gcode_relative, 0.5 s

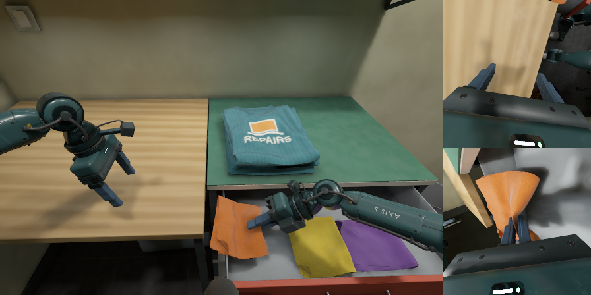R 425 -85 761, -1 78 -63, 0 -63 -78, 8. L 454 235 895, 0 -25 -97, -100 -2 0, 87. Base. Head 0 40. Camera 114 0 1296, 77 0 -64, 0 -100 0

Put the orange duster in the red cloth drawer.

T1 G91 G1 X-4.3 Y-27.8 Z-30.7 A-4.9 B0.0 C0.0 S8.3
